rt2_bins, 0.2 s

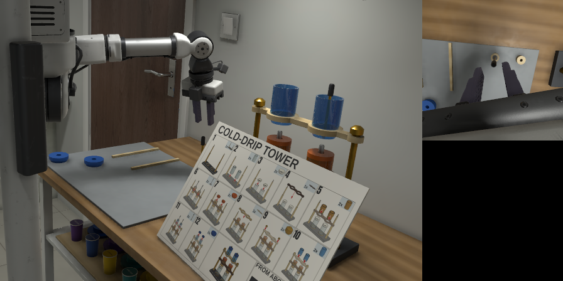R 838 81 194, 24 2 -97, 9 -100 1, 32. Base. Camera -218 -710 548, 77 56 -30, 60 -79 8

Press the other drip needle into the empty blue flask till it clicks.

0 129 129 122 128 128 128 180 128 128 128
